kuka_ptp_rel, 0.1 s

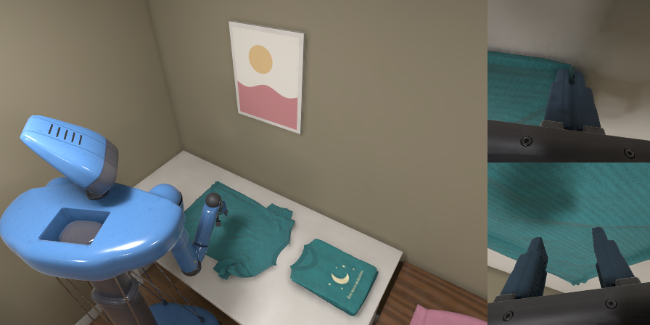R joints 19 -1 137 11 -115 -39, 428 -291 936, 39 6 -92, -43 90 -12, 50. L joints -31 -1 117 0 -106 4, 397 26 824, 15 -8 -98, 46 89 -1, 4. Torso joints 639. Base. Camera -709 -732 2286, 75 19 -64, 18 -98 -8

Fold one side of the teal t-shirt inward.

R: PTP_REL {A1 0.74, A2 -0.54, A3 0.41, A4 0.27, A5 -0.41, A6 -1.50}
L: PTP_REL {A1 0.01, A2 0.03, A3 -0.05, A4 0.00, A5 0.00, A6 0.00}
L: GRIP(0.0)
